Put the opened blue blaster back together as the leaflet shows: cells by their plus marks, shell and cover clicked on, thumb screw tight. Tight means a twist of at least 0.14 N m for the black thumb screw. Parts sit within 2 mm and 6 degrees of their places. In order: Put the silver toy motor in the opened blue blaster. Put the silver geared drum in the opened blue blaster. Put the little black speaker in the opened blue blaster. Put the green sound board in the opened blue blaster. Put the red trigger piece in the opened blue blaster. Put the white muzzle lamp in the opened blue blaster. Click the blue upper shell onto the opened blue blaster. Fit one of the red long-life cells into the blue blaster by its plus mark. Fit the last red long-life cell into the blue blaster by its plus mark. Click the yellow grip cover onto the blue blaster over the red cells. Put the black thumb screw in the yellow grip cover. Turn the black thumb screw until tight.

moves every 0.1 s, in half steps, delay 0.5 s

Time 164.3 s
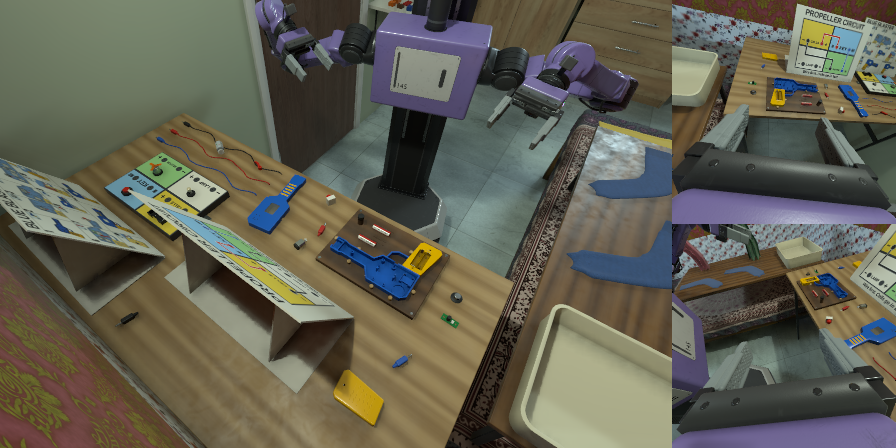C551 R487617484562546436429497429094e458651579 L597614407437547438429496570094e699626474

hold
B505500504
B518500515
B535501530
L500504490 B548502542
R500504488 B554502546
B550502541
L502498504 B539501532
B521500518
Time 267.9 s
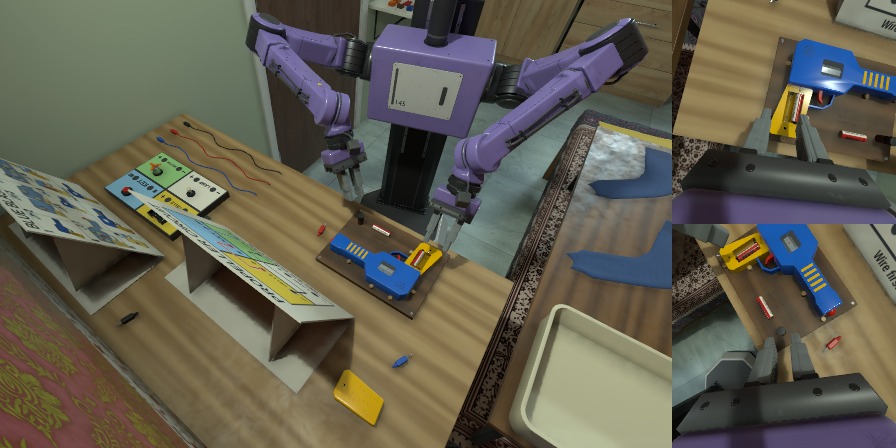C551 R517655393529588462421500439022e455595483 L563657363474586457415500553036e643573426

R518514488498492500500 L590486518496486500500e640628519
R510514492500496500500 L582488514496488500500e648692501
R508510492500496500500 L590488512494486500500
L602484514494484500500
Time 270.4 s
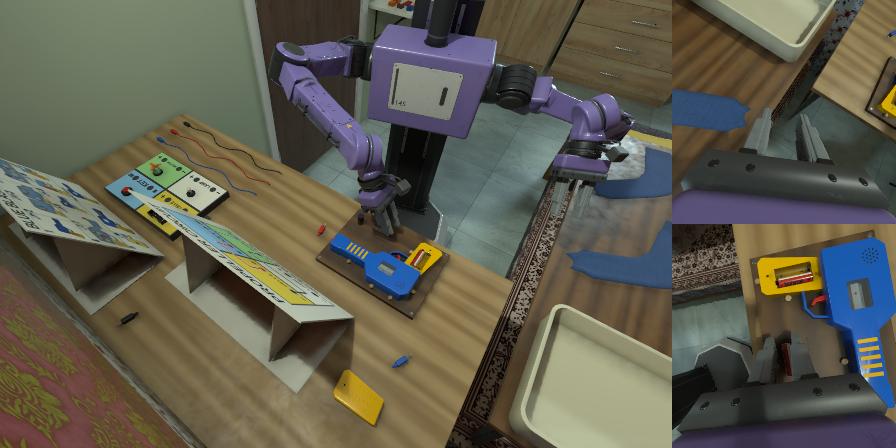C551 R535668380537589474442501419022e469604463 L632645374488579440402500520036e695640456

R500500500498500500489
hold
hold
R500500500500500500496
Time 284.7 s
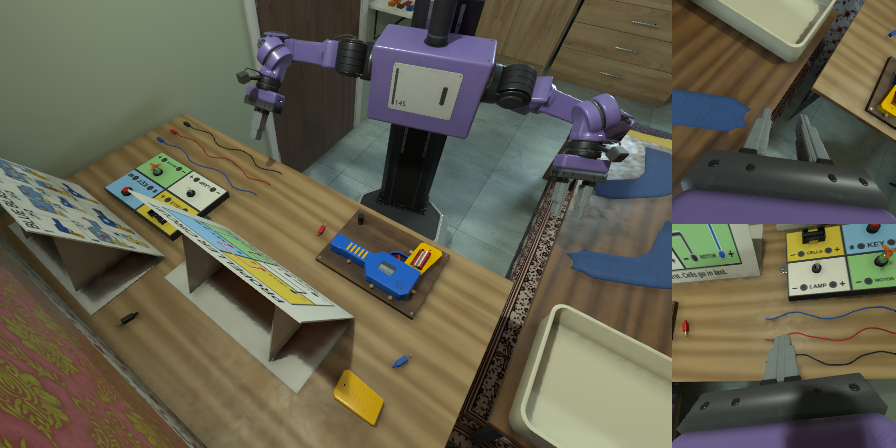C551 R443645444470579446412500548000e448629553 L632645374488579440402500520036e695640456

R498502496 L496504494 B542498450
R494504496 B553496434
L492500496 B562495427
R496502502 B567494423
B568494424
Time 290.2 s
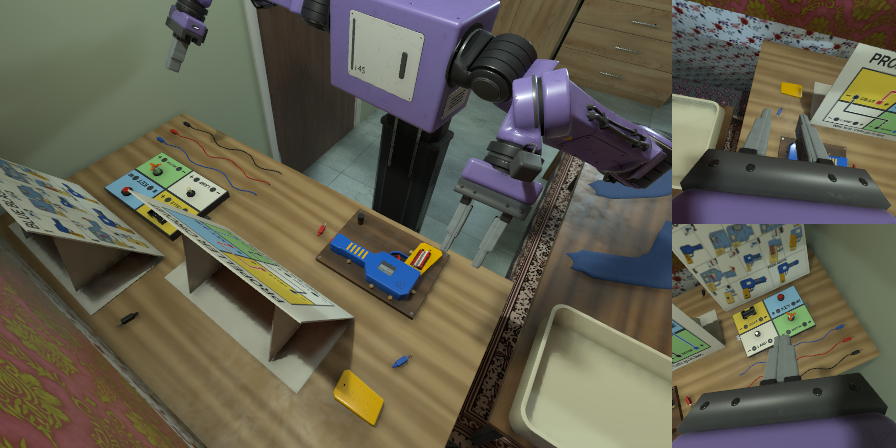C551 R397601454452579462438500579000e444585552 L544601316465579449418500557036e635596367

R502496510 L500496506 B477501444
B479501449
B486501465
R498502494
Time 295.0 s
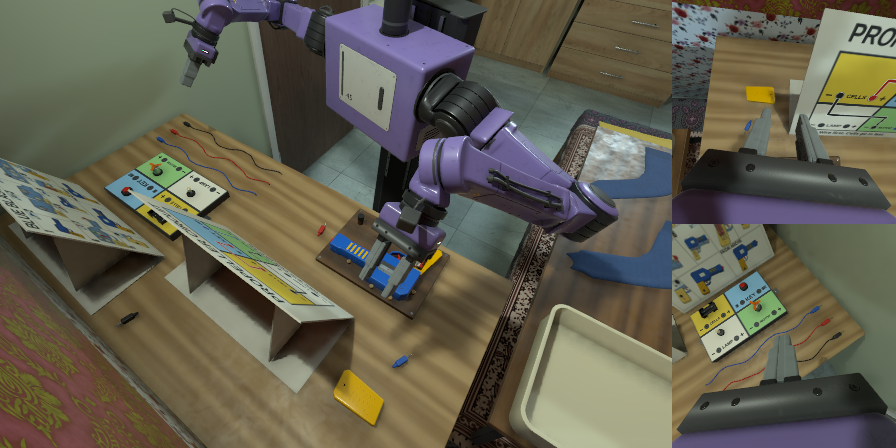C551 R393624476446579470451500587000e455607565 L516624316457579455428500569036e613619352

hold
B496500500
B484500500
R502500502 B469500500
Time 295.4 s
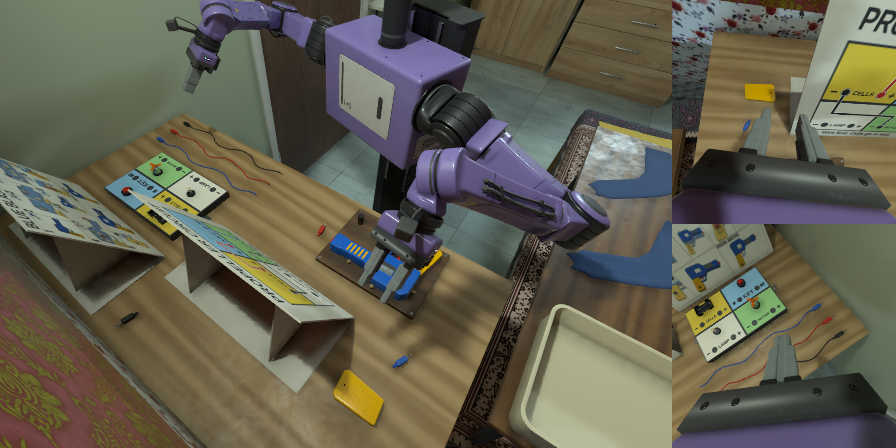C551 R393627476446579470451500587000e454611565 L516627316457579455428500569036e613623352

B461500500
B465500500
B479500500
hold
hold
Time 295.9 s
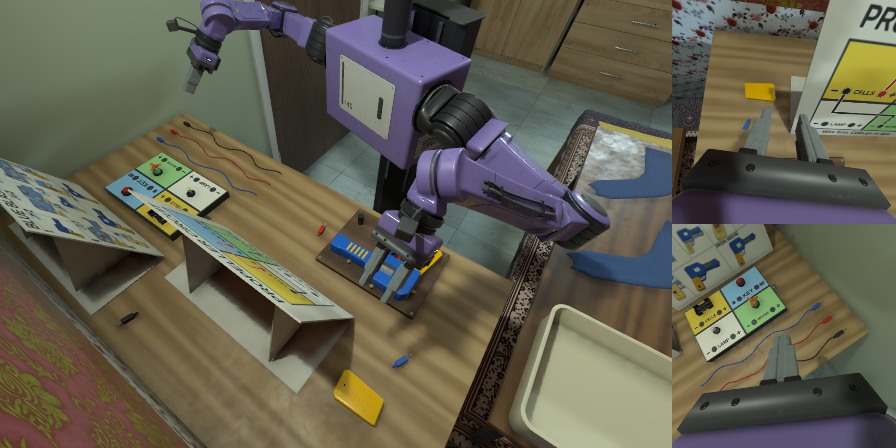C551 R394628477447579470451500587000e459611568 L517628318458579456428500569036e617623355

hold
hold
L506496504
hold
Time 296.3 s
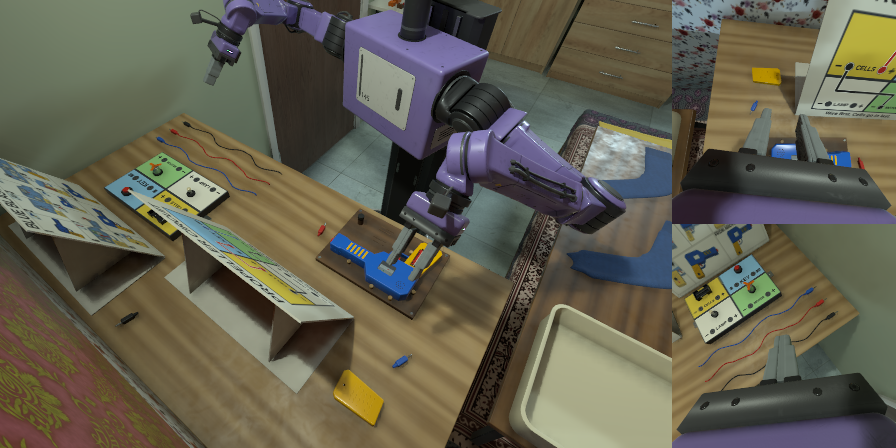C551 R406627486446578470451500587000e466611574 L529627327457578455428500569036e625623361

hold
hold
hold
L502506496504494496540
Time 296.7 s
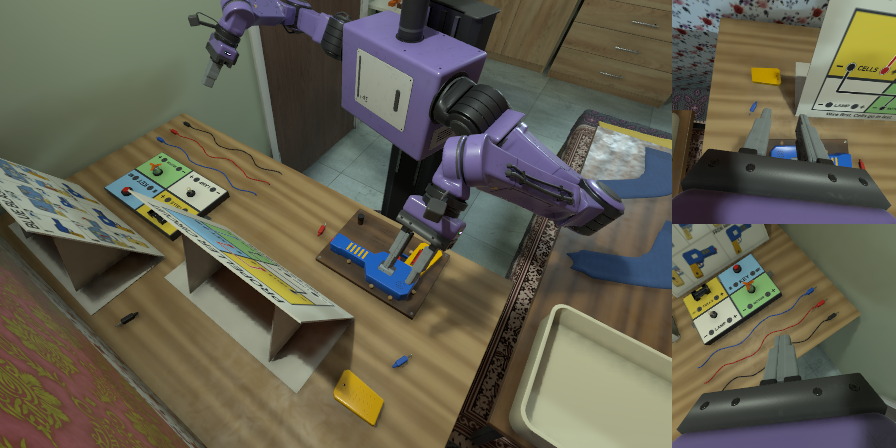C551 R405627485446579470451500587000e466611574 L528628326457579455428500569036e625623361

L504514488510486492540
L505528474522472484540
L507542462532458477512
L509554452545444471500
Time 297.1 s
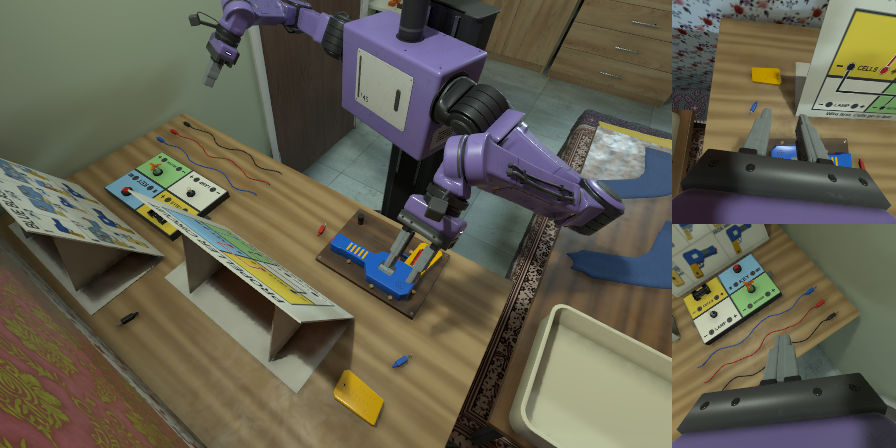C551 R404627485446579470451500587000e466611574 L528628325457579455428500569036e625623361

L507562442553432471500
L503560432556422477500
L494554420552414485500
L484544408540408493500
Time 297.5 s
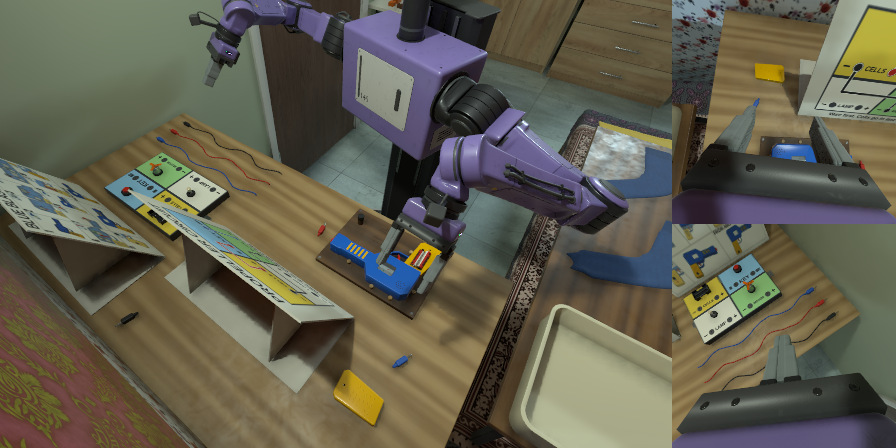C551 R405627485446579470451500587000e466611574 L528630323465584457422500563079e623616357

L474538396530402497500
L462538393520398502500
L452542397514396504500
L442556411510398508500
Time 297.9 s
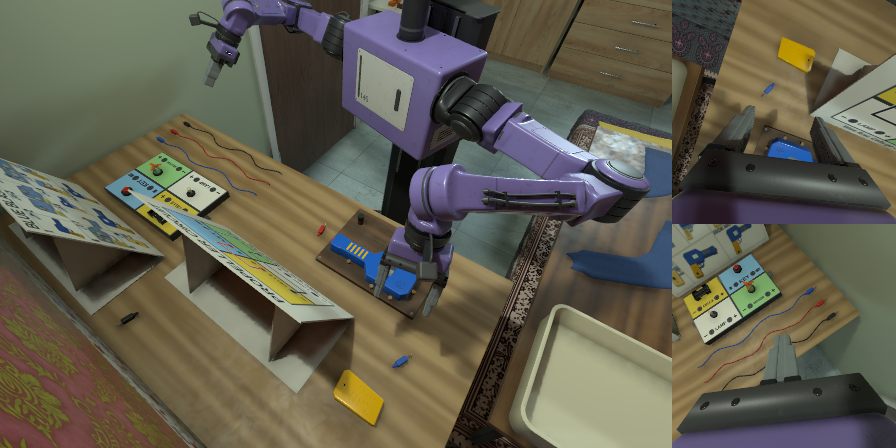C551 R405627485446579470451500587000e466611574 L529640314492597476405499530079e611595350

L439570429508402508500
L441584449506414508500
L449588467504430506500
L464580481502452506500
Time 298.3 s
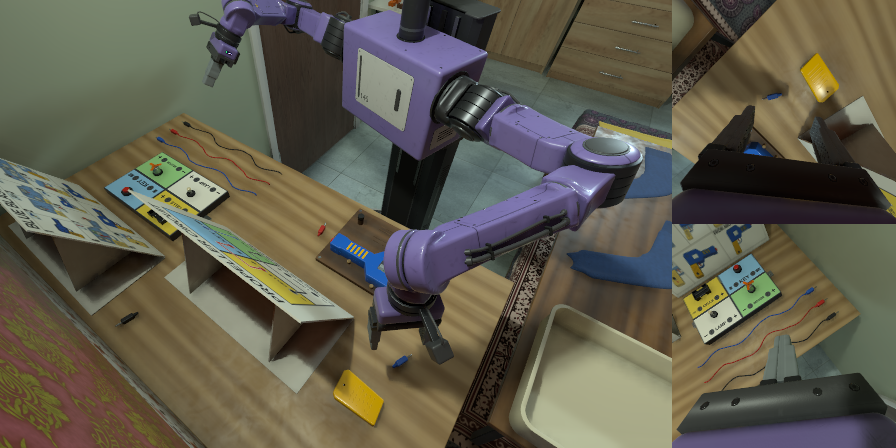C551 R405627485446579470451500587000e466611574 L525646298503600493403501476079e592586345

L480564490500472504500
L492542496
L498524498
hold
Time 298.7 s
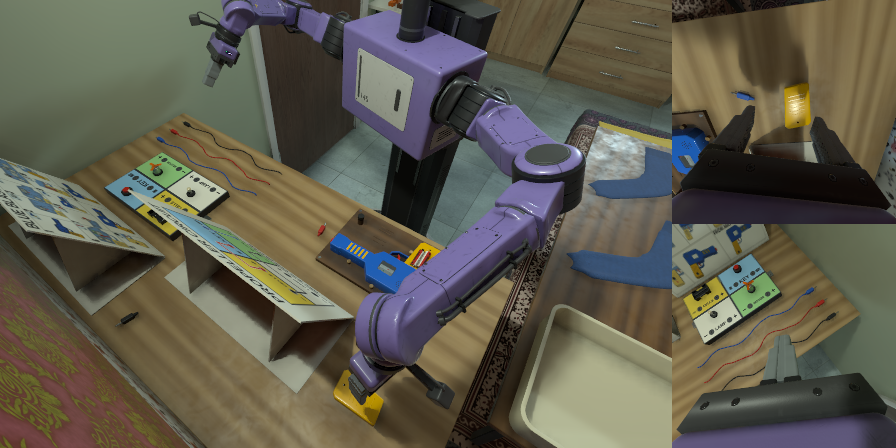C551 R405627485446579470451500587000e466611574 L515657287502600499428501431079e574591343

hold
hold
hold
hold
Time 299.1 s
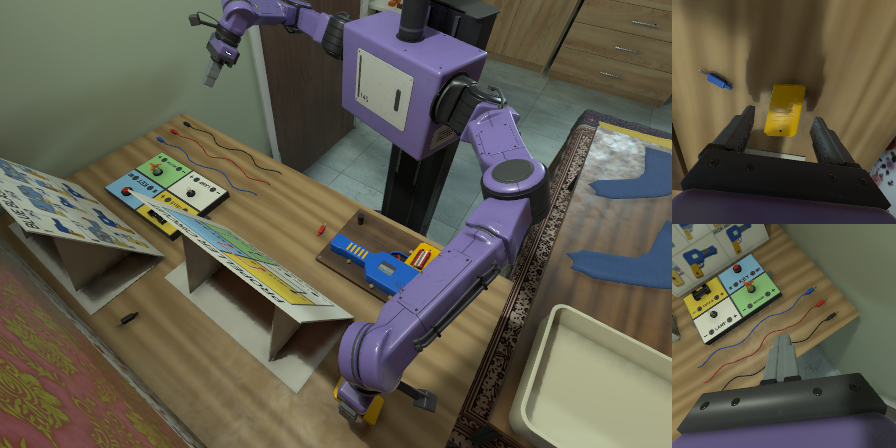C551 R405627485446579470451500587000e466611574 L512667285500600500441501420079e570595343

L500508500
L500516500
L500530500
L500538500500502500485
L500540500
L500532500
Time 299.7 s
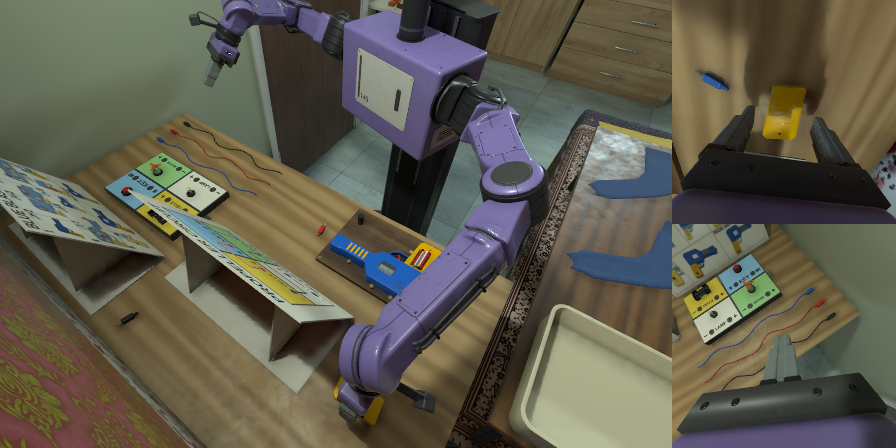C551 R405627485446579470451500587000e466611574 L512668285500600500441500420079e570596342

L500520500
L500510500
hold
hold
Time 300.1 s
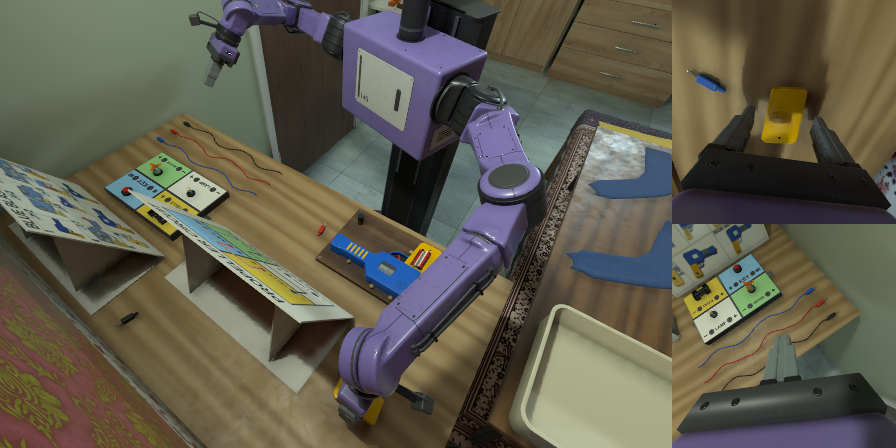C551 R405627485446579470451500587000e466611574 L512673285500600500440500420064e569598342

hold
L500500500500500500478
hold
hold
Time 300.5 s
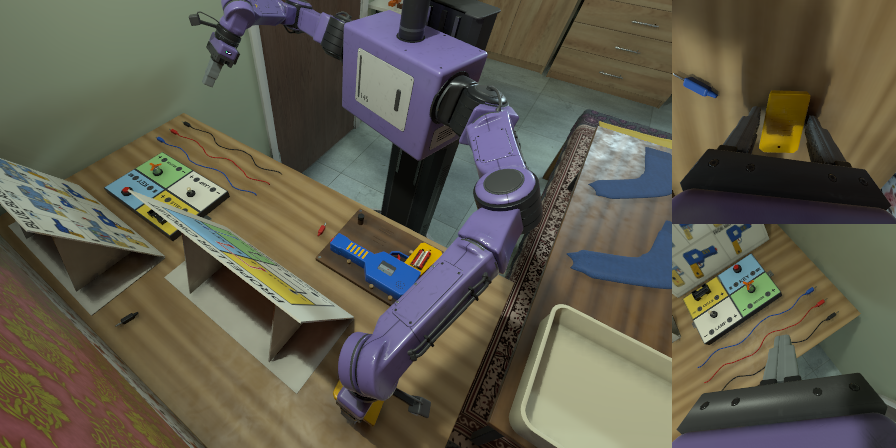C551 R405627485446579470451500587000e466611574 L512676285500600500440500420064e569599342

hold
hold
hold
L500490500
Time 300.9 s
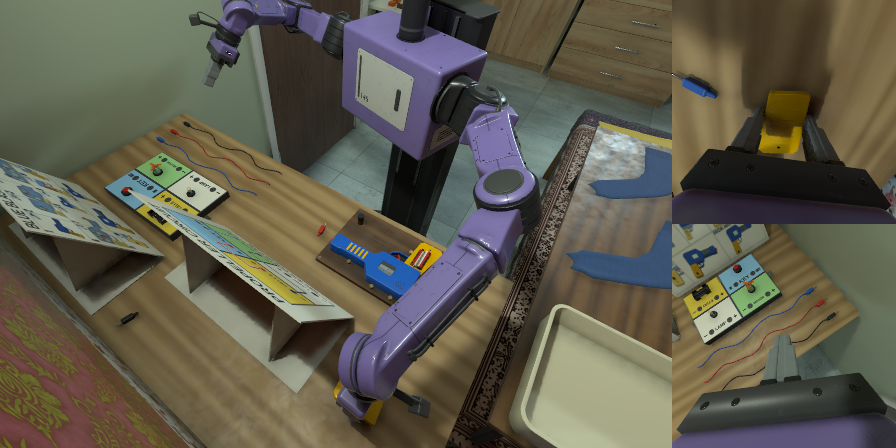C551 R405627485446579470451500587000e466611574 L512676285500600500440500420053e569599342

L500474500
L500442500
L500410500
L500384500
L500374502
L500390502
L500418502
L500452500
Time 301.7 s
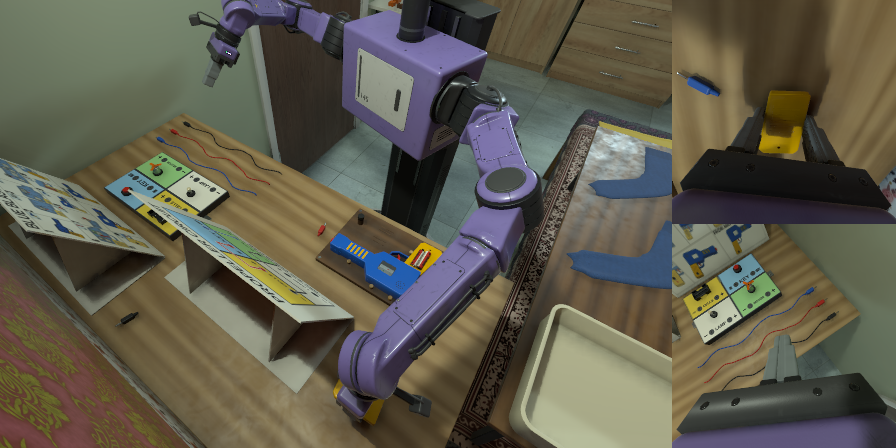C551 R404627485446579470451500587000e466611574 L512671285500600500440500420053e570596342

hold
hold
hold
hold
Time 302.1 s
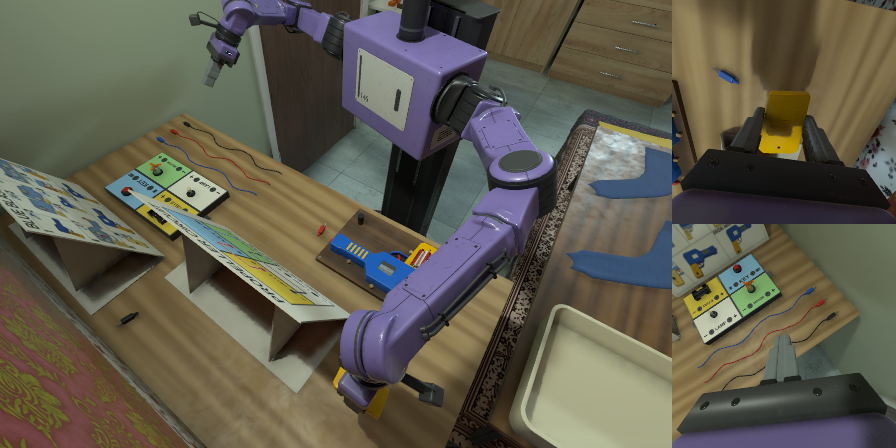C551 R405627485446579470451500587000e466611574 L512653285500600500440500420053e571589344

B499500503
B497500511
B493500524
R502498498 L506500500 B489500538
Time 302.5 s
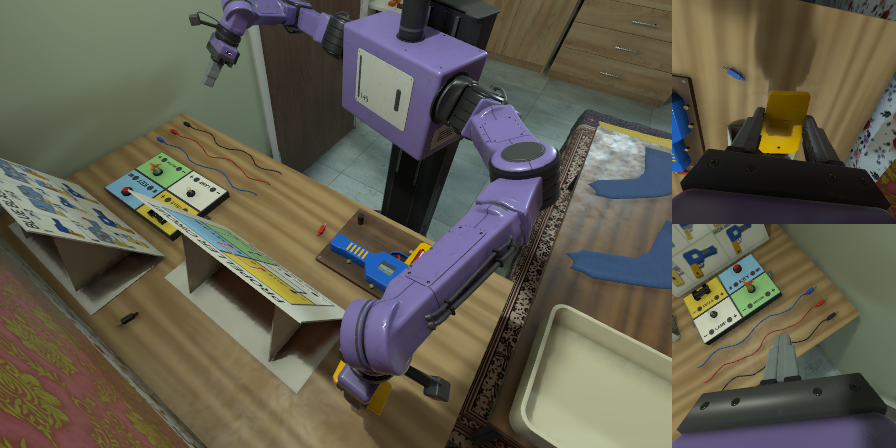C551 R405627485446579470451500587000e466611574 L512648285500600500440500420053e571587344

L508500500500498502500 B485499550
B482499561
R502498498 B480499569
L502498502 B478498576
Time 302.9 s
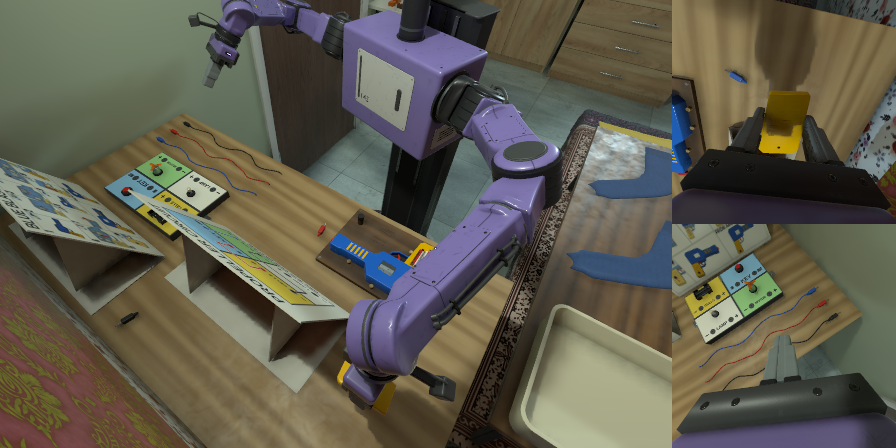C551 R405628483447579469450500587000e466611574 L515648285500600500441500419053e572587344

L502498500 B476498581
B475498584
B475498583
R500500500 B476498582
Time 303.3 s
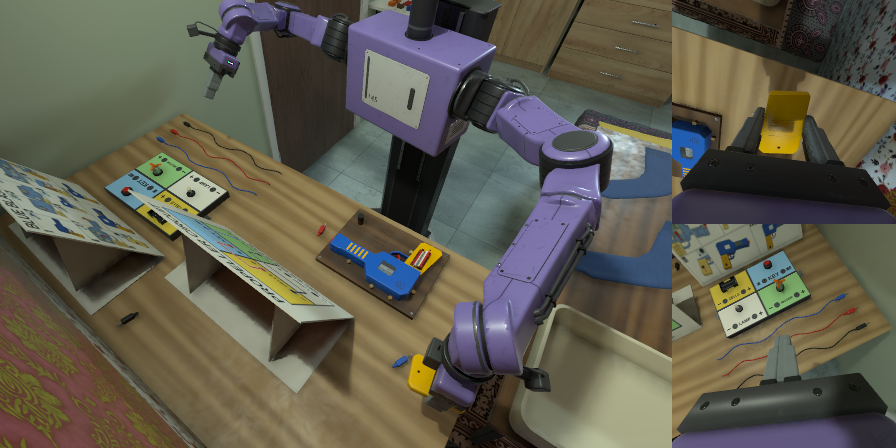C551 R411627462453579461436500577000e455611561 L553649286500600500456500410053e601588355

B477498578
B479498571
B481499564
R498500502 B484499553
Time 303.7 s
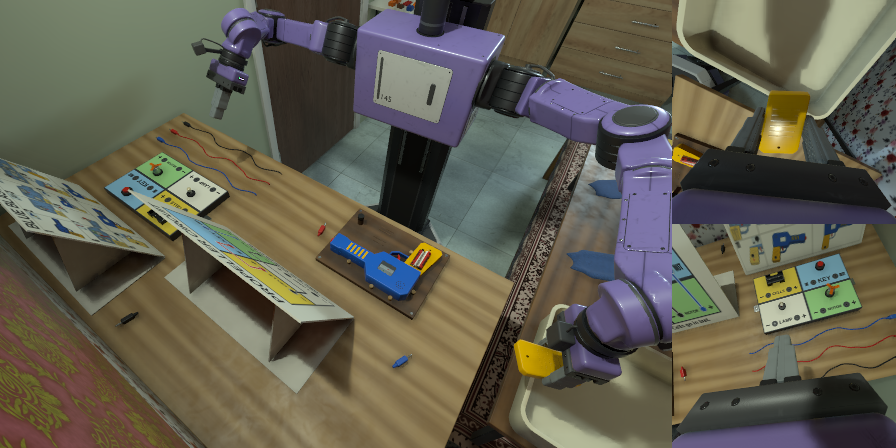C551 R422627439461579452422500563000e446611548 L597649295500600500475500403053e626588369

L496500500 B487499542
R496502502 B491499531
L496500498 B495500517
R498502502 L496500498
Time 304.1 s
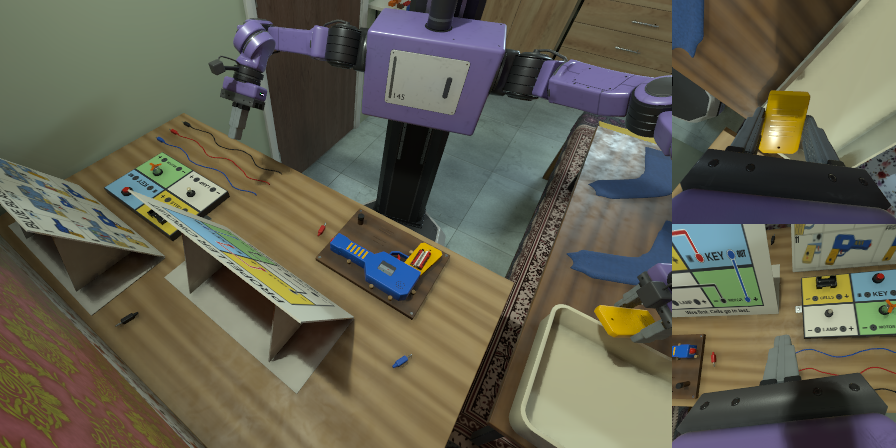C551 R441627416473579445410500543000e439611525 L644648316499600500498500400053e659588399

L494500496500502498500
L496500498
hold
R500498502 L502500502500500500500
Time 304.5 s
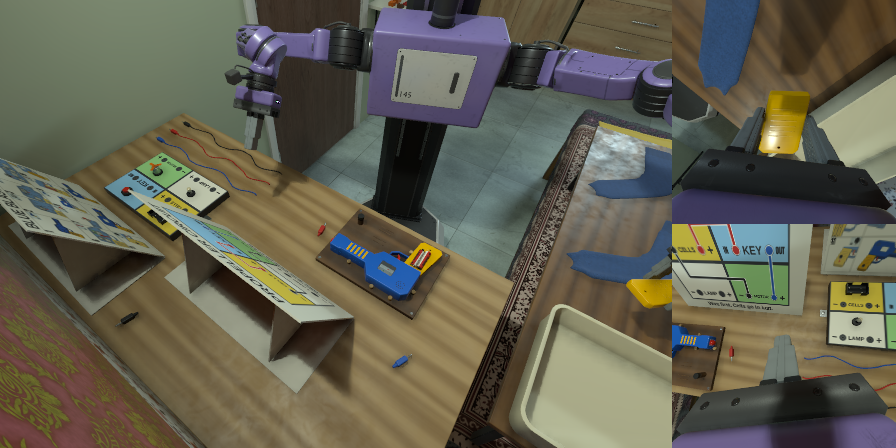C551 R450627409479579442406500534000e438611517 L661648328499600500507500400053e668588412

hold
L500500500
hold
hold
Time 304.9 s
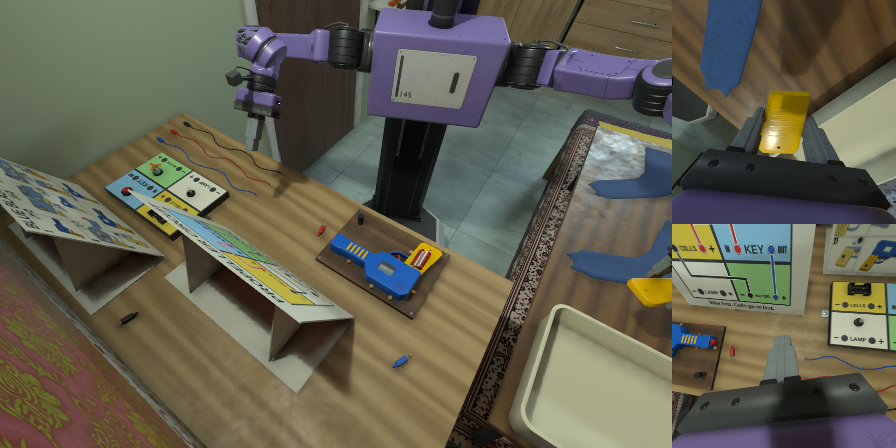C551 R449628409479579442406500535000e438611517 L661648328500600500507500400053e668587411

hold
R510502492 L492500500500508500500
R520508482500502500500 L482500500500516500500
R541516463502504500500 L464502503500534500500
R559524445502506500500 L448502503500550500500
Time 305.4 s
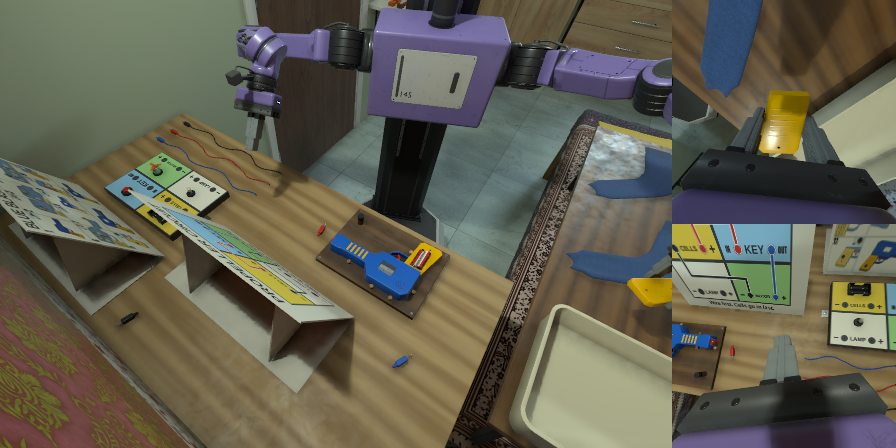C551 R449627409479579442406500534000e438611517 L661649328500600500507500400053e668587411

R582530422504508498500 L430504503500568500500
R600536408504508498500 L414506504500582500500
R612540398504510498500 L404506504500592500500
R616542394504510498500 L400506504500596502500
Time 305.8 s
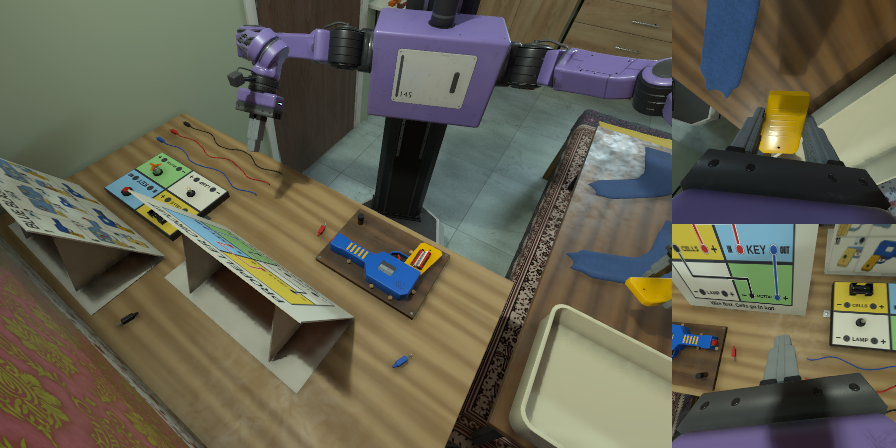C551 R452628407478579443406500535000e437610514 L659649328500600500500500400053e667587411

R620544394504510498500 L398506506502596502500
R622542398502510498500e553460327 L398506506502596502500
R628542407502510498500e567472337 L398506506500598500500
R634540421500510498500e577488348 L398506506500598500500
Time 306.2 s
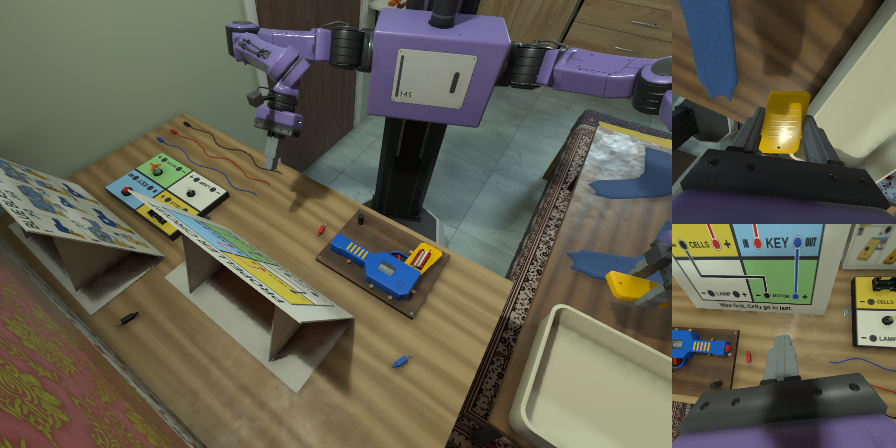C551 R466634394476581446408500540000e434600494 L646649329501600499459500409053e665586410

R643538439498508500500e587490362 L398504506500598500500
R649538457496508500500 L398504506500598500500
R655538471496508500500 L398506506500598502500
R660536479496508500500 L400506506500594502500
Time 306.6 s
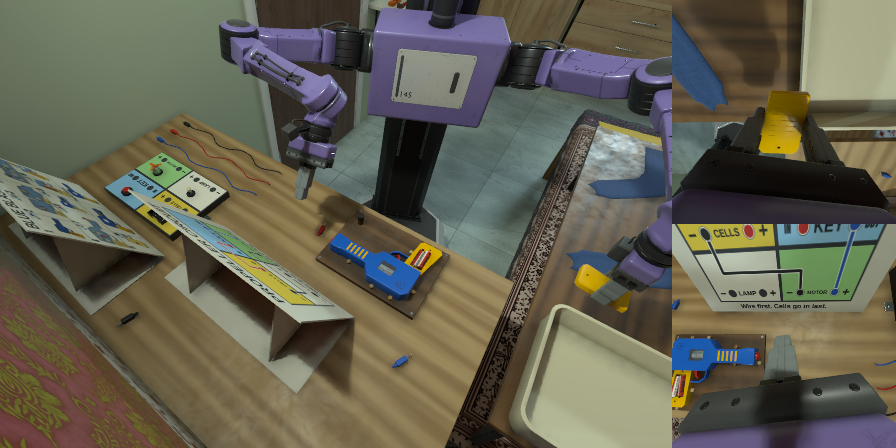C551 R484641377474582449411499545000e441592466 L630650330500600500418500442053e660585407

R662536483496508502500 L410504506500586502500
R662536485494510502500 L424504506500574500500
R660538485494510502500 L442504503500556500500
R654538485494508502500 L460502503500540500500
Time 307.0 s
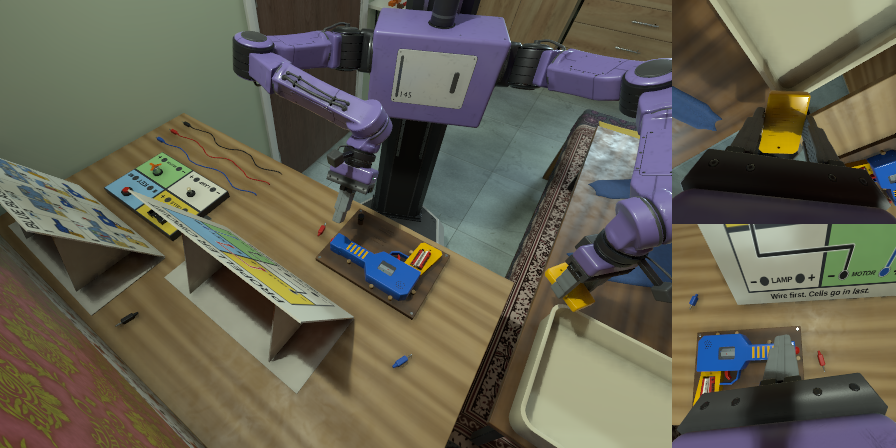C551 R507647369471582450413500550000e455590444 L614651331500600500400500493053e652585404

R636538487496506502500 L476500500
R614538490498506500500
R582532494498504500500
R552528495
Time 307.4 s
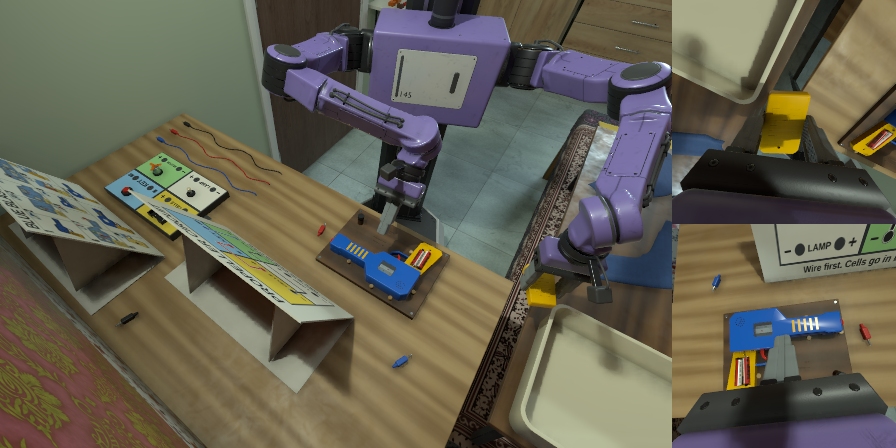C551 R532653365467580450416500555000e477591429 L601652331500600500407500536053e645585402

R526518497
R510512498
hold
hold
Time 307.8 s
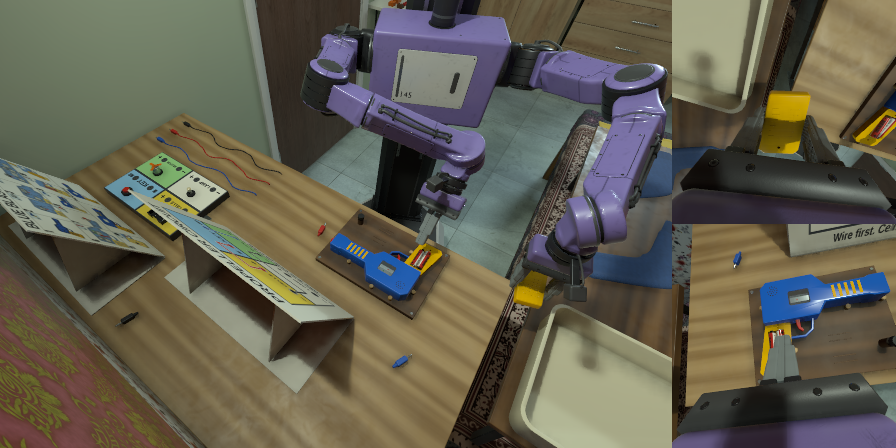C551 R552659363464579450418499558000e497595422 L598652331500600500411500545053e643585401

hold
hold
hold
R500506500 L500500502500502500500
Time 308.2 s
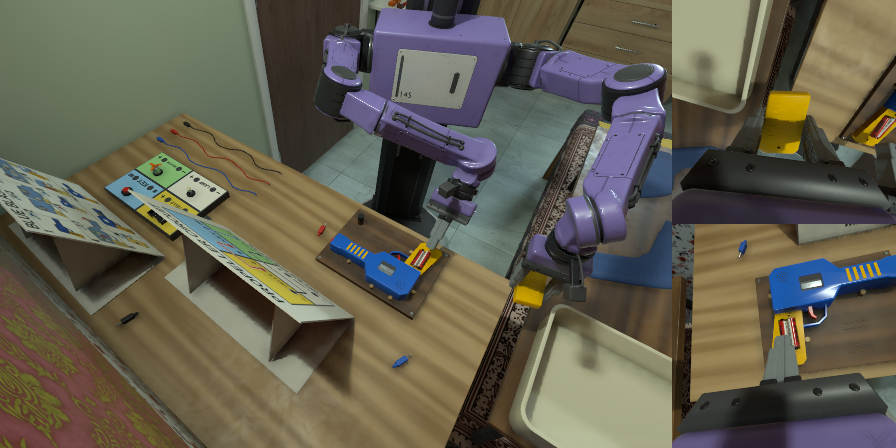C551 R556662363464579450418500558000e500597422 L598652331500600500411500545053e643585401

R500512500
R500518500
R498520500
R496516498
R496510494
R494506492
R496504494
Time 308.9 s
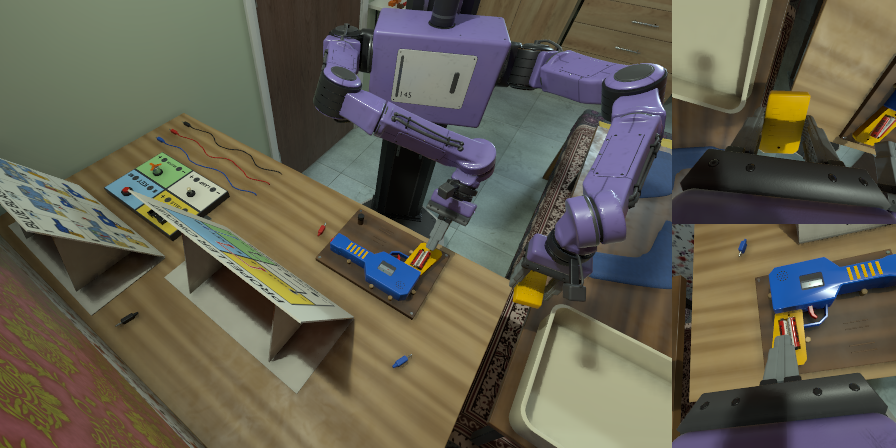C551 R556663363464579450418500558000e500598422 L598652332500600500411500545053e643585401

R496504496
R496506498
R498510498
R498512500
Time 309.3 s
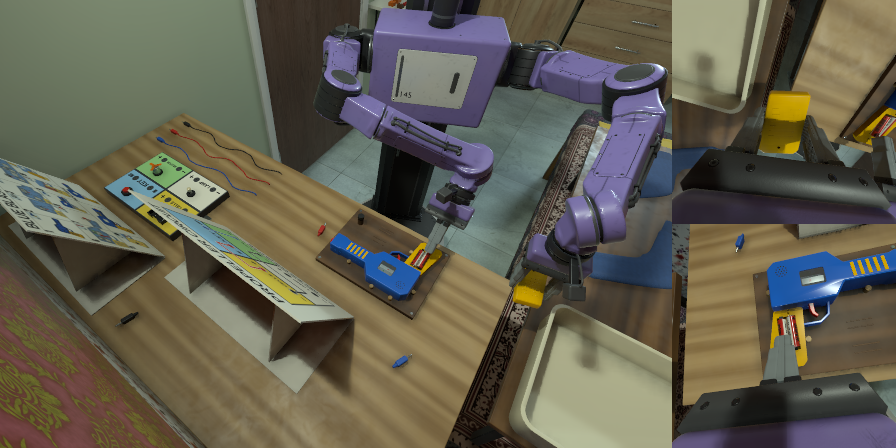C551 R555665362464579450418500558000e500599422 L598652332500600500411500545053e643585401

R498514500
hold
hold
hold
hold
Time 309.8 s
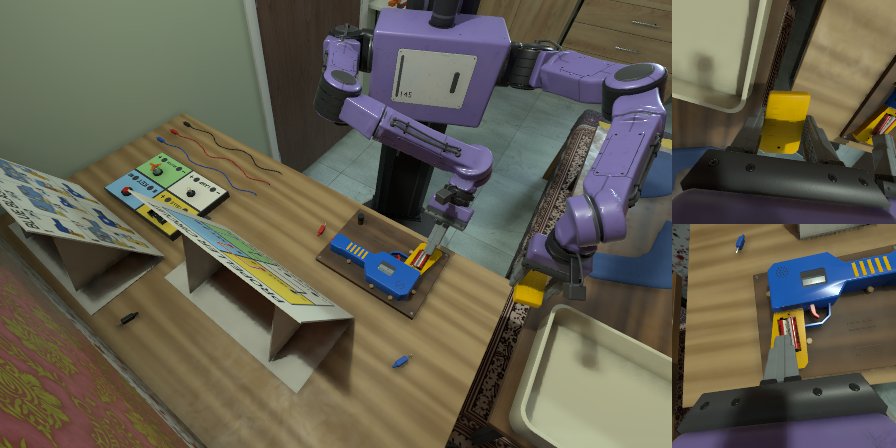C551 R555665362464579450418500558000e500600422 L598652332500600500411500545053e643585401

R500500498
R500494498
R500484498
R498472500500498500500
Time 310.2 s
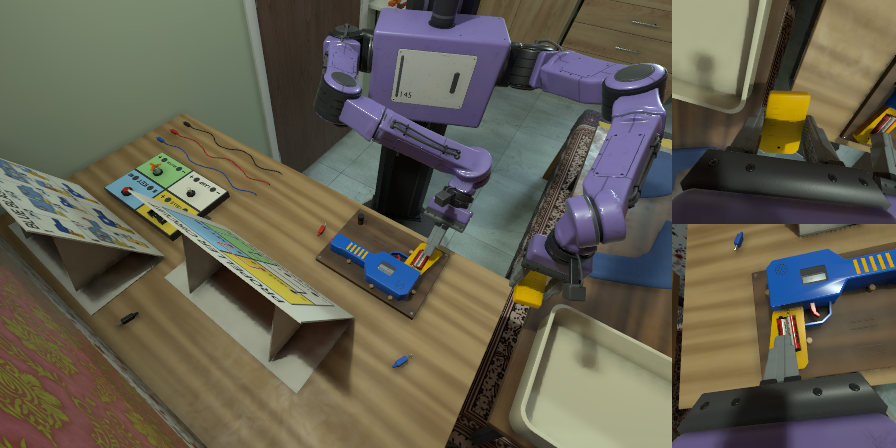C551 R555667362464579450418500558000e500600422 L598652332500600500411500545053e643585401

R496464504502490498500
R492460508504478498536
R486466512508458496500
R482474516512440494500
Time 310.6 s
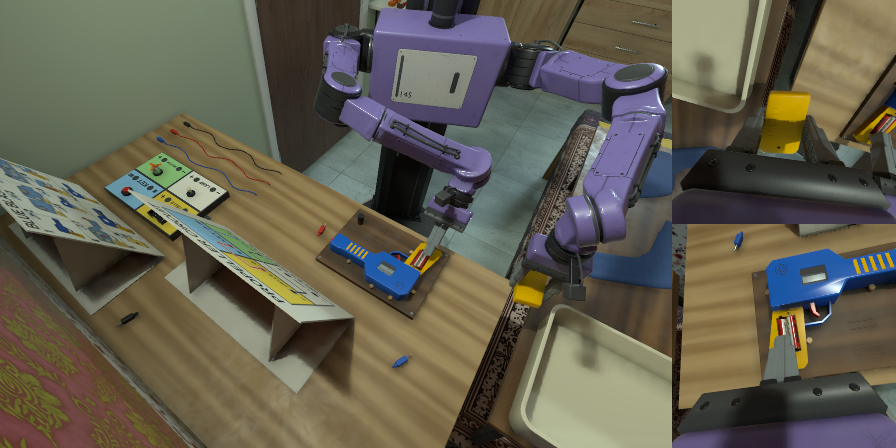C551 R555666362464579450418500558000e500600422 L598652332500600500411500545053e643585401

R474484521516422494500
R471490527518410496500
R467496533520400498500
R467496537522398500500 L498500500
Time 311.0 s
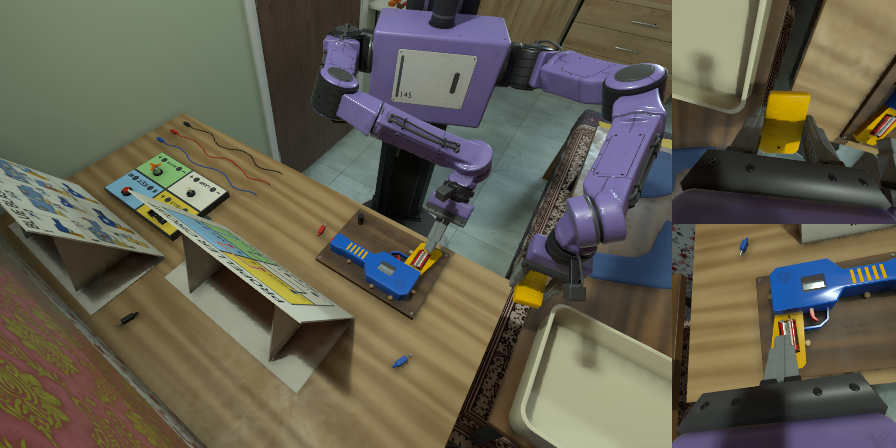C551 R554661363468580449415500552025e495597422 L598652332500600500411500545053e643585401

R465498539522396504500 L488502506500502500500
R465496539520396506500 L472504517500504500500
R461498541520396508500e439508543 L445508533500510500500
R459496541518396510500e455504535 L417512552500516500500
